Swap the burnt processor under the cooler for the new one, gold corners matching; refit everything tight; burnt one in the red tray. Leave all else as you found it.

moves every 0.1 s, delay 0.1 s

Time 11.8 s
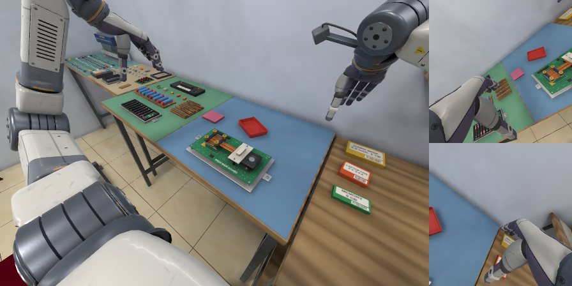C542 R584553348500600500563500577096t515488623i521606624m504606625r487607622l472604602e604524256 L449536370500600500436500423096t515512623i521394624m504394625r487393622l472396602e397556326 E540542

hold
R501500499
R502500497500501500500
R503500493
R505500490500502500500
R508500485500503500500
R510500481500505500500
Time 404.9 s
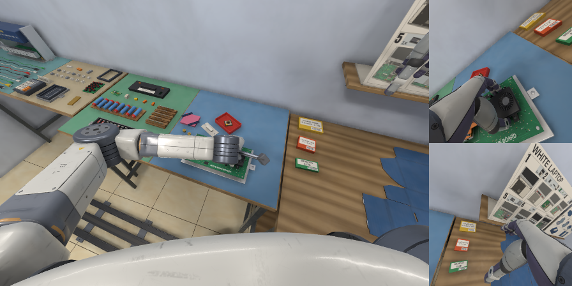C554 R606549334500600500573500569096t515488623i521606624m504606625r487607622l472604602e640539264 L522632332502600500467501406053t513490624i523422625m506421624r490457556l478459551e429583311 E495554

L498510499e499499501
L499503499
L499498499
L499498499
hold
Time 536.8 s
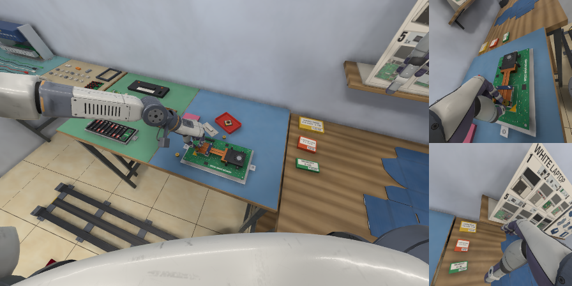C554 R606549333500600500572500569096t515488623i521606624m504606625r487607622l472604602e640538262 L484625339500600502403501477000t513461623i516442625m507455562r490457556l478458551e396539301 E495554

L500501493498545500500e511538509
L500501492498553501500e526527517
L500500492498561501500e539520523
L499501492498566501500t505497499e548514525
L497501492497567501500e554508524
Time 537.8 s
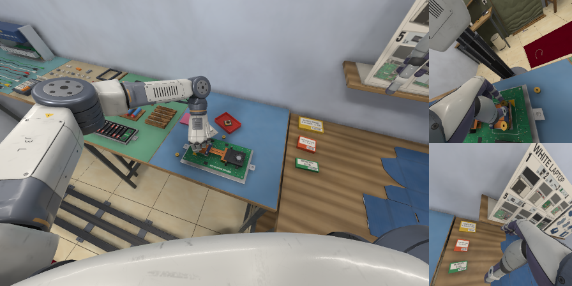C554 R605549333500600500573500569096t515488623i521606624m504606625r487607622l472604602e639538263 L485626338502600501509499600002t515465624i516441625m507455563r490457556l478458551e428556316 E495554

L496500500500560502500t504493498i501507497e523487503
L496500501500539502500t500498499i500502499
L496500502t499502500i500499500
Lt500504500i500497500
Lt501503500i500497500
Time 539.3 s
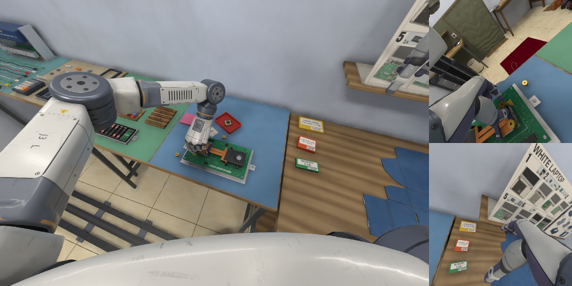C554 R606549333500600500573500569096t515488623i521606624m504606625r487607622l472604602e639538263 L484626338500600501535499594008t515469624i516436625m507455563r490457556l478458551e433555317 E495554

L500500500500435499500m500503504r500503503l500500503e449504486
L500500499500434500500i499499500m500502505r500502506l500501503
L500499500500434500500t500501500m500500503r500500504l500500503e445496478
L500499500500434499500m499498505r500500503l501502504
L500499500501435499500r500500502e452484474
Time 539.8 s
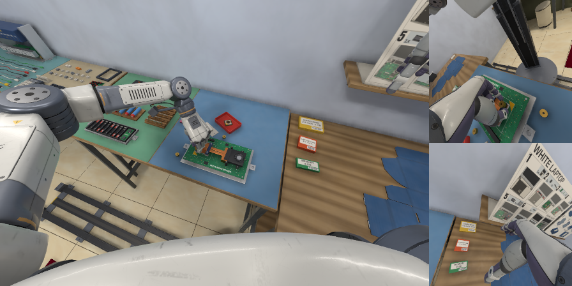C554 R606549333500600500572500569096t515488623i521606624m504606625r487607622l472604602e640538263 L484626338499600500432499573009t515470624i515435625m507457568r490460562l478459555e410556310 E495554

L500499499501443499500m500499504r500500502l501501503
L501498499501451499500r500500502e478470485
L501500499501457499500t500501501m500500502r500500502e493458493
L501499500501465499500
L501498500500473499500e513455502
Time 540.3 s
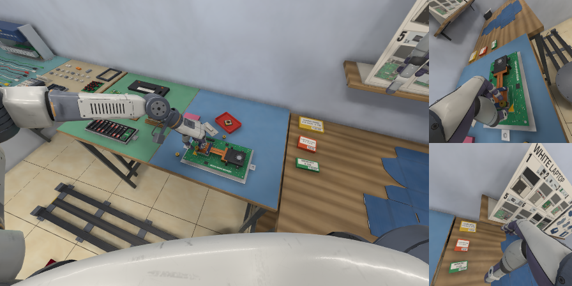C554 R606549333500600500572500569096t515488623i521606624m504606625r487607622l472604602e640538263 L484626338499600500401499488011t515471624i515435625m506456573r490460565l478461560e395544301 E495554

L500500499499478499500m500500501e515467503
L500500499499480500500e508482501
L500500499500480500500
L500500499500480500500
L500500500500475500500
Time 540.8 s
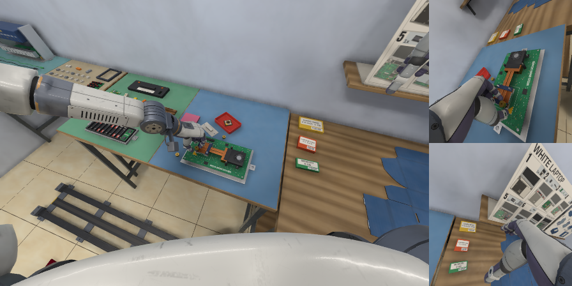C554 R606549333500600500572500569096t515488623i521606624m504606625r487607622l472604602e639538263 L484626338500600500413499451011t514472625i515435625m506456574r490460566l478461560e399532302 E495554

L500500501500465500500
L500500501500455500500e500536504
L500500502501447500500
L501500501501440500500e531524522
L501500501500435500500
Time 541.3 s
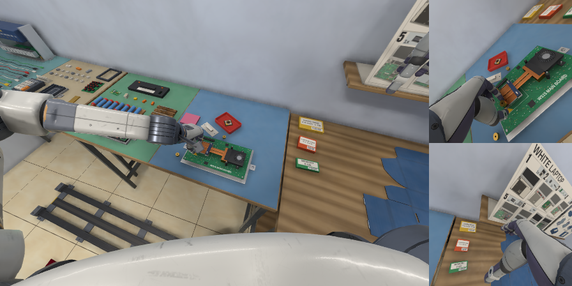C554 R606549333500600500572500569096t515488623i521606624m504606625r487607622l472604602e640538263 L484626338500600499458499409011t514472625i515435625m506456574r490460566l478461560e396547302 E495554

L501500501500434500500e553520527
L501501500500434501500
L500501499499434501500e556510520
L500501499499434501500e551504515
L500500500499435501500t500496500i500502500e549487513
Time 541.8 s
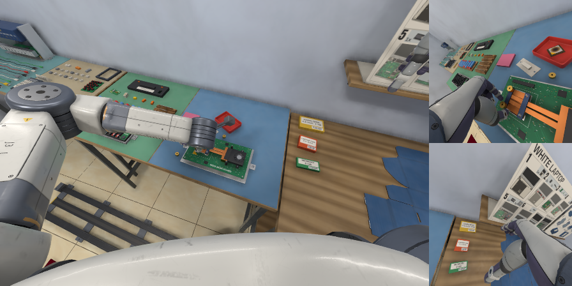C554 R606548333500600500572500569096t515488623i521606624m504606625r487607622l472604602e639538263 L484625338501600500563499422011t514472625i515435625m506456574r490460566l478461560e419557313 E495554

L501501499499452501500t501494499i501505500e534487508
L501499500499476501500t501494499
Lt500495500i500505500
Lt500501500i500504500
L499500500500500500500t500498499i500503499
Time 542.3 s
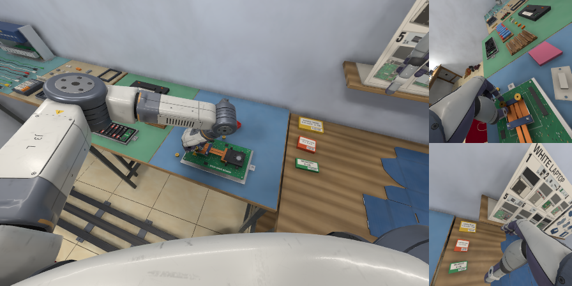C554 R606549333500600500573500569096t515488623i521606624m504606625r487607622l472604602e639538263 L484626338500600500597500476004t515467624i516439626m506456574r490460566l478461560e432554317 E495554

Lt501492497i501506497m500500498r500500498l501500498
Lt501487496i502509496m500500497r500500497
Lm500500497r500500497l501500497
Lt501489497m500500497r500500497
Lm500500497r500500497l501500497e498512499
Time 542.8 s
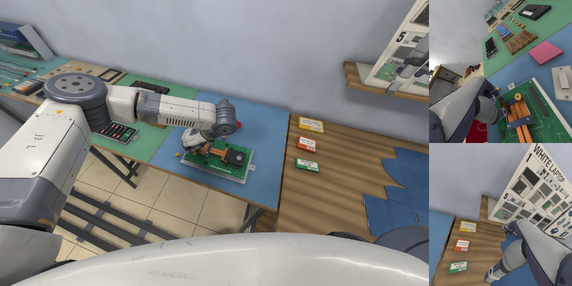C554 R606549333500600500573500569096t515488623i521606624m504606625r487607622l472604602e639538263 L484626338500600500597500476003t515466624i516441625m506456571r490460563l479461557e432554317 E495554

Lm500500497r500500497e496519498
L500500500500515500500m500500497r500499497l500500498
L500499501500539500500m500500497r500499497l500500498e483485498
L500499500500558500500
L499499500500565500500m500500497r500499498l500499498
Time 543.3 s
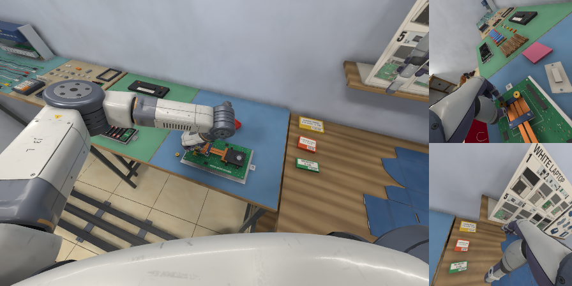C554 R606548333500600500572500569096t515488623i521606624m504606625r487607622l472604602e639538263 L484625338500600500590500456002t515466624i516441625m507456567r490459558l479461554e428556316 E495554

L499499500500566499500
L500500500500566499500e448480480
L500500500501566499500t501490497m500499498r499499499l500499499
L501499500501566500500e455479475
L502500499500563499500t498491497i501509498r500499499l500499499
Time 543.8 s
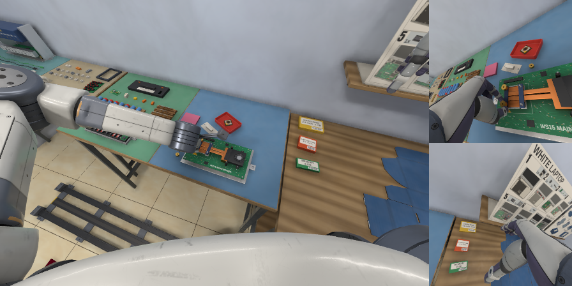C554 R606549333500600500572500569096t515488623i521606624m504606625r487607622l472604602e640538263 L484626338500600499500499400003t517466624i516440625m507455563r490458556l478459552e406546308 E495554

L505500498499560499500e485468485
L507500496499552499500i502509497e503459494
L509499494499536499500t501497499i502509497
L507500494499520499500
L505500494499511499500t505497500
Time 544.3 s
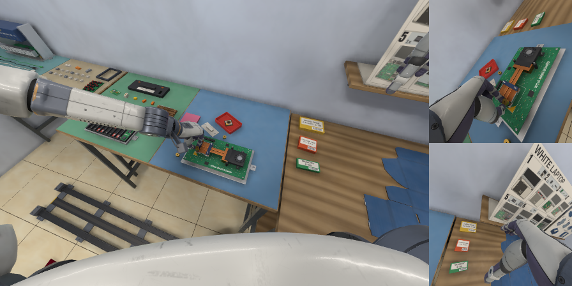C554 R606549333500600500572500569096t515488623i521606624m504606625r487607622l472604602e640538262 L483625339499600501421500438000t512460622i516442625m507455562r490457556l478458551e400530301 E495554

L503500494499509499500t507495499i501510497
L503501494498509500500t508495499
L503500495499508500500t508496499i501510497e526478505
L504500497500507500500e505498502
L503501495499507500500e479523498
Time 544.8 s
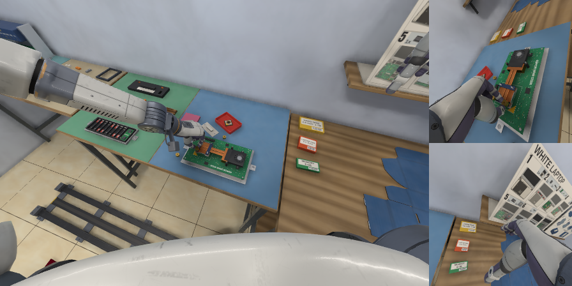C554 R606549333500600500573500569096t515488623i521606624m504606625r487607622l472604602e640538262 L484625339500600501412500453000t511460622i516442625m507455562r490457556l478458551e410519303 E495554

L501501494498509500500t509494499e474532497
L501500494498509500500
L502501494498509500500
L502501493498509500500
L502501493498509500500
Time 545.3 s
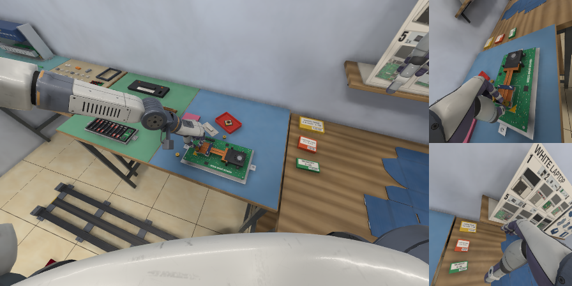C554 R606549333500600500572500569096t515488623i521606624m504606625r487607622l472604602e640538262 L484625339500600502406501466000t513461623i516443625m507455562r490457556l478458551e400530301 E495554

L501501493498509500500e490523498
L501501493498515501500e490530498
L501501493498526501500e495538501
L501502493498535501500e504537506
L501502493497542501500e513533510
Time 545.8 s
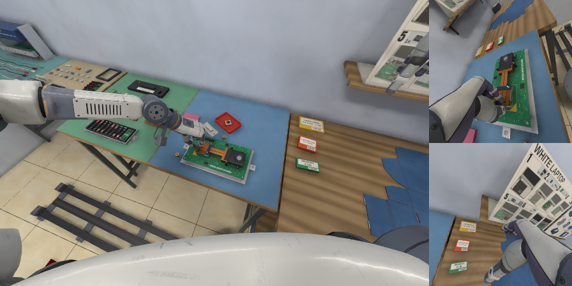C554 R606549333500600500573500569096t515488623i521606624m504606625r487607622l472604602e640538263 L484625339500600502401500490000t514461623i516442625m507455562r490457556l478458551e395544301 E495554

L501502492497552501500e528526518
L500502492497561501500e539521522
L499501492498566501500t506496498e549512525
L497501492498567501500e554508524
L495501494498567502500e555503520
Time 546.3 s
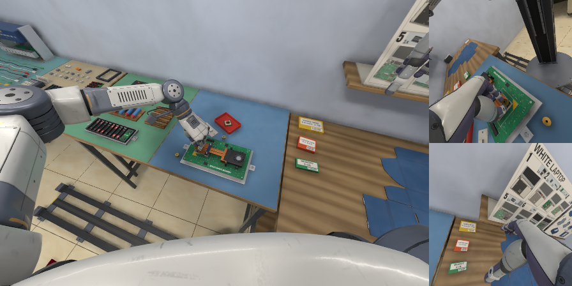C554 R605550333500600500573500569096t515488623i521606624m504606625r487607622l472604602e639538262 L485626339501600502429499571000t514461623i516441626m507455562r490457556l478458551e408555309 E495554

L494501495498566502500e554500517
L494501497498567503500e550496512
L494501499499566502500e541492508
L495500500499566502500e533488505
L495500501500558502500t504494499i501507498e523486503
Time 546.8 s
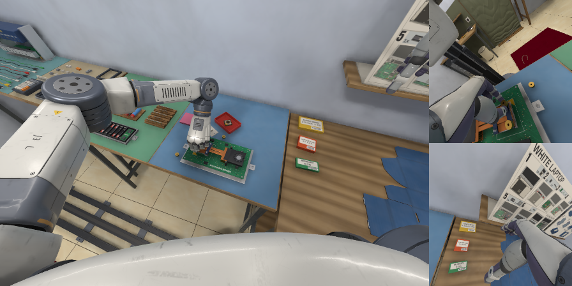C554 R605549333500600500572500569096t515488623i521606624m504606625r487607622l472604602e639538263 L485626338502600501534499594001t515464623i516441626m507455562r490457556l478458551e432554317 E495554

L496500501500536502500t500498500i500502500e513492502
L496500502500514502500t498501500i500499500
Lt499502499i500497499
Lt500503499i499496499
hold
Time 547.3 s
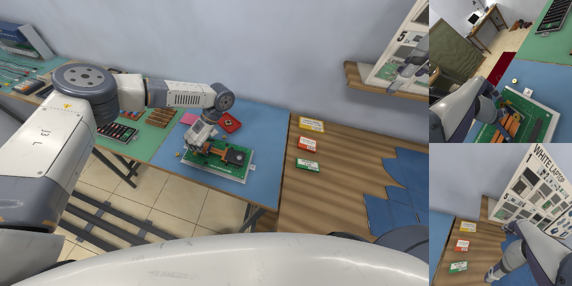C554 R606549333500600500572500569096t515488623i521606624m504606625r487607622l472604602e640538263 L484625338500600500578499563006t514468624i516439626m507455562r490457556l478458551e438550318 E495554

Li500498500
Li500499500m500500501r500500501l500500501
Lm500501505r500500503l500501504
Lt501501501m500502507r500503505l500501503
Lm500501508r500502506l501502505
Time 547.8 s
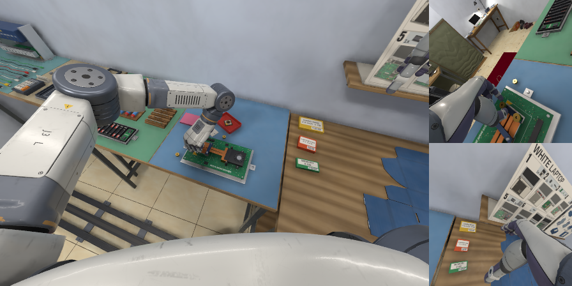C554 R606549333500600500572500569096t515488623i521606624m504606625r487607622l472604602e640538263 L484625338500600500577500564009t514470623i515435625m507455564r490457557l478459552e439550318 E495554

Lt501501501r500501503l500500503
Lm500501503r500500502l500500502
Lt500503500i500499500m499500502r500500502l500500502
L500498500m499500502
L500494500t500503500r500500502
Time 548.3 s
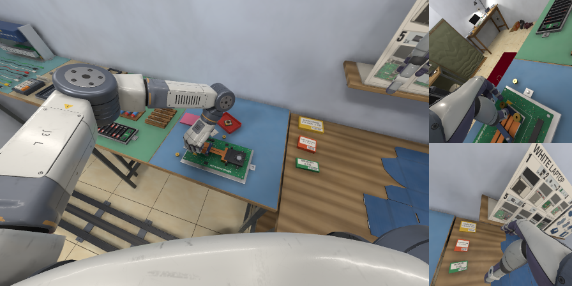C554 R606549333500600500572500569096t515488623i521606624m504606625r487607622l472604602e640538263 L484625338500600500577500564010t515471624i515434625m506457573r490460563l478460558e439550318 E495554

L500489500500496500500r500500502l501500501
L500485500500489500500r500500502
L500487500500475500500t500499500
L500492500500461500500l500501501e487504499
L500497500500451500500e481507498
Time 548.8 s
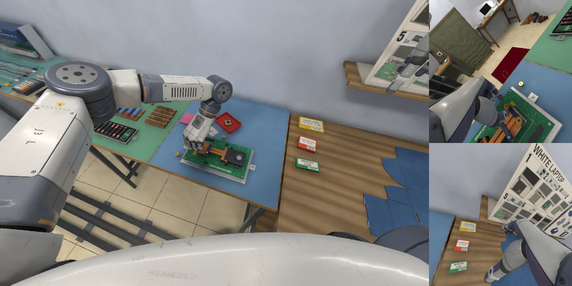C554 R606549333500600500572500569096t515488623i521606624m504606625r487607622l472604602e639538263 L484620338500600500561500579012t515473624i515434625m506457574r490460566l479460559e437549318 E495554

L500499501500446499500
L500500500500443499500e464506493
L500500500500443499500
L500499499500443500500e454500486
L500500499500442500500
